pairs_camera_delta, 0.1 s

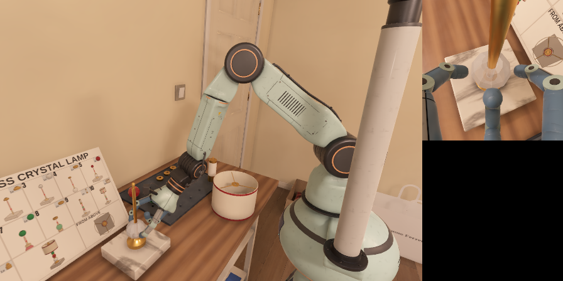R -216 275 722, -62 78 -10, -26 -9 96, 58, tips 0 -47 141, 38 22 147, 18 -10 95. Base. Camera 612, 7 -93 -35

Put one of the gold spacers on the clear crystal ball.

position x=+24 y=-21 z=+17 grip=+1 thumb thumb_x=+0 thumb_y=+0 thumb_z=+0 index index_x=+0 index_y=+0 index_z=+0 middle middle_x=+0 middle_y=+0 middle_z=+0 | base forward=+0 left=+0 turn_left=+0.0
